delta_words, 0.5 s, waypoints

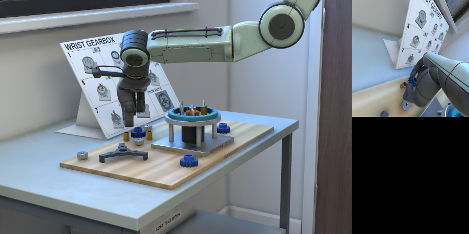R -134 395 1525, -1 100 6, -14 -6 99, 10, tips 22 35 129, 23 77 130, 8 53 89, -13 48 79. Camera 451, 0 24 97, 100 2 0

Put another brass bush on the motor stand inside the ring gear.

R down 13 tipaway 0 open 7t500496500i499505500m500500500r500500500
